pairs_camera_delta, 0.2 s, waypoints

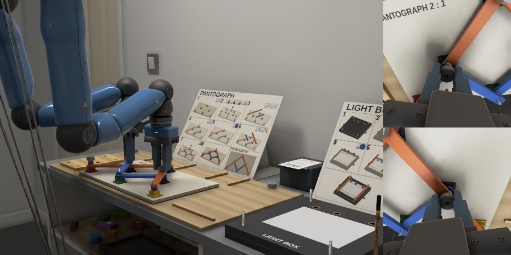R -89 116 1413, 1 99 16, 83 8 -55, 24. L -205 95 1548, 1 99 16, 31 15 -94, 24. Base. Camera 1248, -1 -99 -16

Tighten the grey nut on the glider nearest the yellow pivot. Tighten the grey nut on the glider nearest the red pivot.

R: position x=+0 y=+0 z=-1 rotation rx=+0.3 ry=+25.7 rz=+4.2 grip=-24 | L: position x=+0 y=+1 z=+1 rotation rx=+0.3 ry=+24.2 rz=+4.0 grip=-24 | base forward=+1 left=+0 turn_left=+0.0
